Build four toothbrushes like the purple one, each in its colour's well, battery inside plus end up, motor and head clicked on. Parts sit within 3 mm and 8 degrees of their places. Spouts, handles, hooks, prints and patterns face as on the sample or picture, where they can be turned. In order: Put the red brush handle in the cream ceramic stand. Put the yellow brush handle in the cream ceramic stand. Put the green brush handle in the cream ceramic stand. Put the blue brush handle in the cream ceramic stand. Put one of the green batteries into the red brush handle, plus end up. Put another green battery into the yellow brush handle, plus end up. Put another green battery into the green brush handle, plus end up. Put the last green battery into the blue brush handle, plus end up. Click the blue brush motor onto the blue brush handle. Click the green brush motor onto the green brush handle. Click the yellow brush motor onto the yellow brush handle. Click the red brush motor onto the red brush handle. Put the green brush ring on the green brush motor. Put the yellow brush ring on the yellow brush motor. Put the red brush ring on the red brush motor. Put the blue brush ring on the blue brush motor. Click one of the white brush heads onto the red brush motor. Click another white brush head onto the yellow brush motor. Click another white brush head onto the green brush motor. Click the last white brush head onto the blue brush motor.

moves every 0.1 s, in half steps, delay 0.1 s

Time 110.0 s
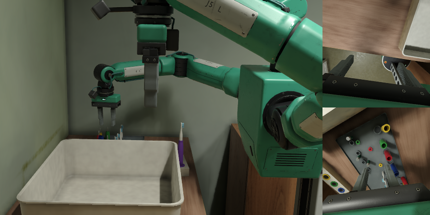C513 R442610639503600505404501529040e522549681 L496533422499600500501500600110e573521390

R459572524494524506500
R481560512498512503500
R496534502499504502500
R500510500499502502497
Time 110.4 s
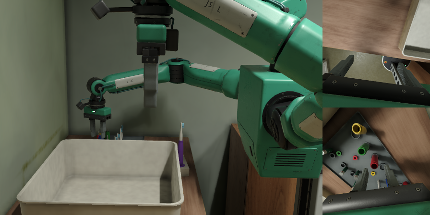C513 R433624645501600500411501546040e518556678 L496533422499600500501500600110e573521390

R501498498499500502497
hold
hold
R502498501
hold
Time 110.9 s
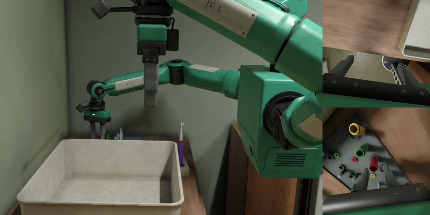C513 R432627645500600500412500547037e518557678 L496533422500600500501500600110e573521390

hold
R507522497
R513544494
R512556496
R505546499
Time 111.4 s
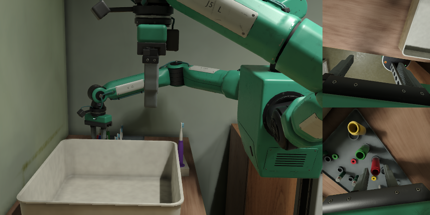C513 R434631644500600500412500547037e518559679 L496533422499600500501500600110e573521390

R503528499
hold
R503500499
R502498501500500500481
hold
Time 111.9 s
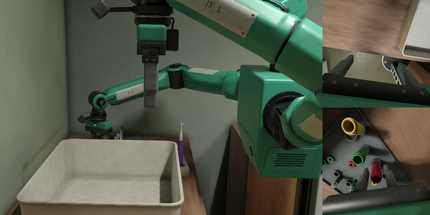C513 R434638644500600500412500547037e518561678 L496533422499600500501500600110e573521390

hold
hold
R503496499
R503486499500500500494
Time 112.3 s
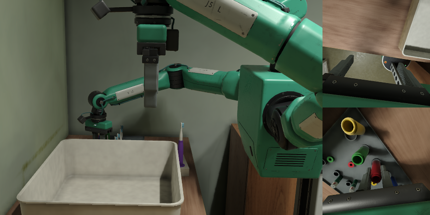C513 R434638644500600500412500547022e518562678 L496533422499600500501500600110e573521390

R502468501
R504446500
R513432501
R549442500e532470529
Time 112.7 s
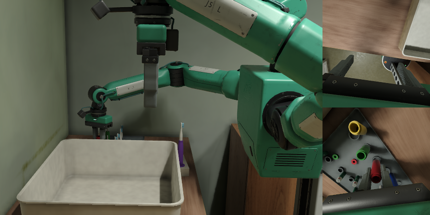C513 R434630644500600500412500547022e518559679 L496533422500600500501500600110e573521390

R585460498
R607476497
R613486496
R613488496
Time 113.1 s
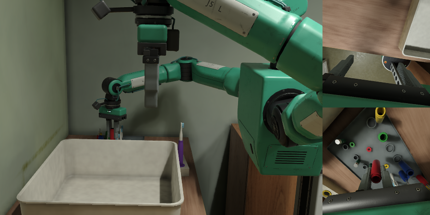C513 R452622643500600500412500547022e529555688 L496533422499600500501500600110e573520389

R614490494
R615490493
R612492489
R613496484
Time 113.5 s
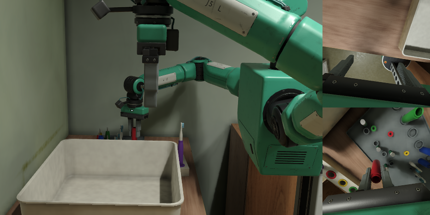C513 R472621641500600500412500547022e546555697 L496533422500600500501500600110e573520390

R611500479
R611504472
R610508466
R606512461
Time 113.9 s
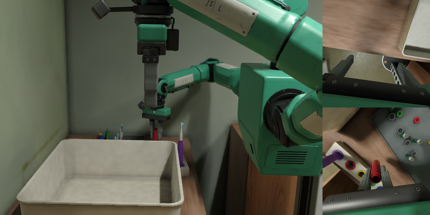C513 R498621636500600500412500547022e560557702 L496533422500600500501500600110e573520390

R599516460
R580514465
R559512473
R533506485500500500500
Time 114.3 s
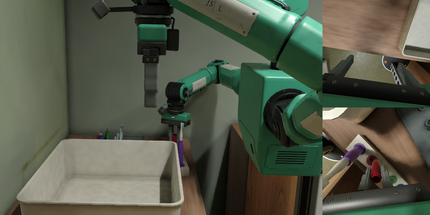C513 R516624628500600500412500547022e567559704 L496533422499600500501500600110e573520390

R513502494
hold
hold
R501516503e500514500
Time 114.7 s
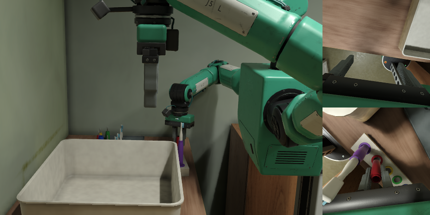C513 R518625626500600500412500547022e567559704 L496533422500600500501500600110e573520390

R500532504
R500538504
R502536501
R503538499
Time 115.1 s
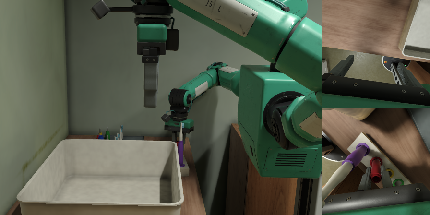C513 R518631627500600500412500547022e567562704 L496533422500600500501500600110e573521390

R503538499
R502524501
hold
hold
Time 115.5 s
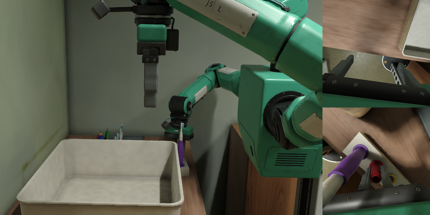C513 R518637627500600500412500547022e566563704 L496533422499600500501500600110e573521390

R502500501500500500512
hold
hold
hold
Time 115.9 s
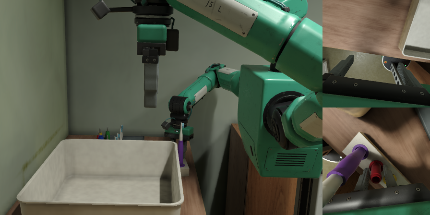C513 R518638627500600500412500547034e566564704 L496533422500600500501500600110e573521390

R502484501
R502458501
R500428500
R500406500
